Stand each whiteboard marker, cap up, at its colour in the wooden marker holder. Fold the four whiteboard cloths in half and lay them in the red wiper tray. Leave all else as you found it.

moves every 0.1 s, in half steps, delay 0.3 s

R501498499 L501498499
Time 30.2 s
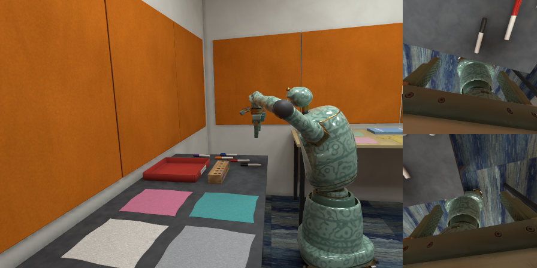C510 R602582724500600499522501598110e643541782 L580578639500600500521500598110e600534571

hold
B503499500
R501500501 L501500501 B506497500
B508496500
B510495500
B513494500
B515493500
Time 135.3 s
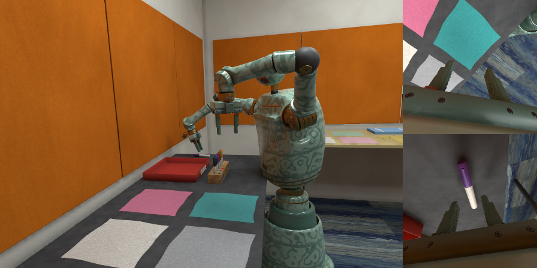C510 R494616721535593487532501595042e536529714 L527551514500600500598500518059e592486484

hold
hold
R501512501500500500497
R501526501500498500494
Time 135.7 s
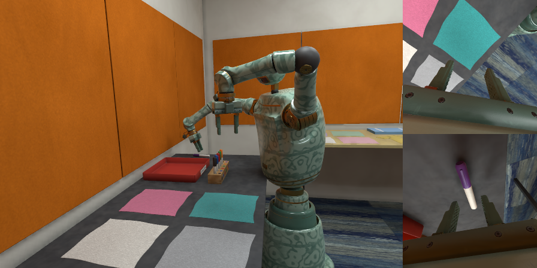C510 R494617721535593487533500594042e536530714 L527551514500600500598499518059e592486484

R500532500
R500528500
R501516501
hold
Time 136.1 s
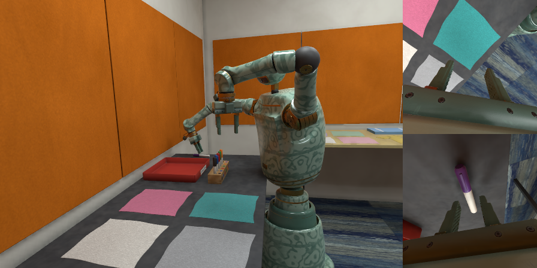C510 R494620721536593488533500595036e535532713 L527551514500600500598500518059e592486484

hold
R500500500
R500502500
R501504499
R501506499
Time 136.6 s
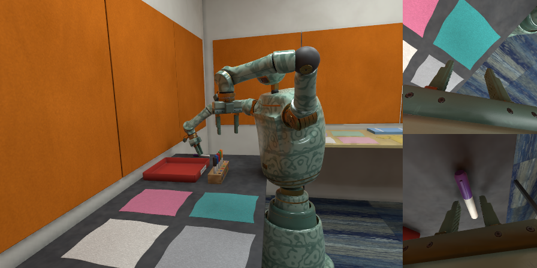C510 R494624721536593488532500595036e533534712 L527551514500600500598500518059e592486484

R500508500
R500508500
R501506501
R501504501
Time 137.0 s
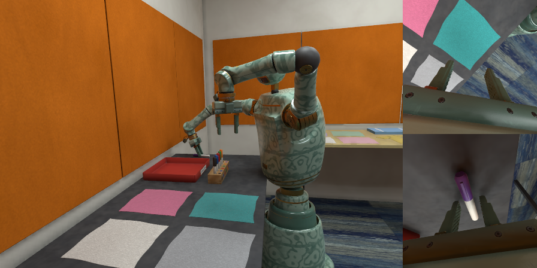C510 R494625721536593488532500595036e533535712 L527551514500600500598500518059e592486484

R500504500
R500504500
R500500500
hold
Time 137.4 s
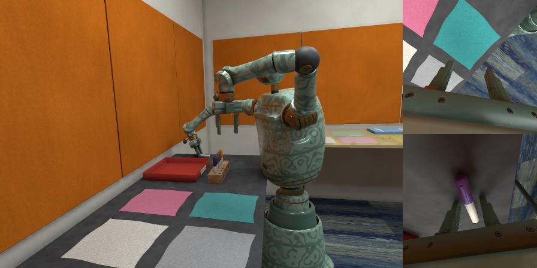C510 R494627721536593488532500595036e533536712 L527551514500600500598500518059e592486484

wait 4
R500498500500500500494
R500496500500500500464
hold
R503498500
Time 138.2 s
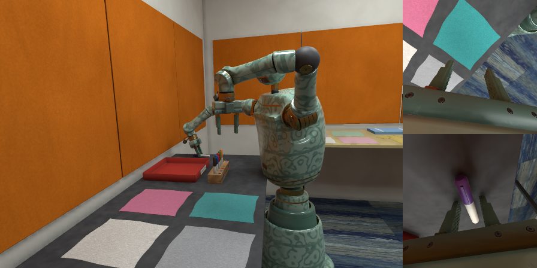C510 R494627721536593488532500595033e532536711 L527551514500600500598500518059e592486484

hold
hold
hold
R501494499
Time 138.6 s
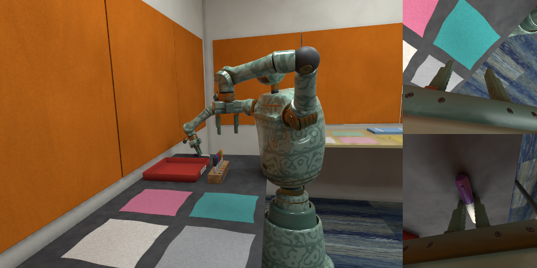C510 R494626721536593488532500595016e533536712 L527551514500600500598500518059e592486484

R501486499500498503500
R503474497501496504500
R503464494501496507500
R503452489501492510500
R504444484504488513500
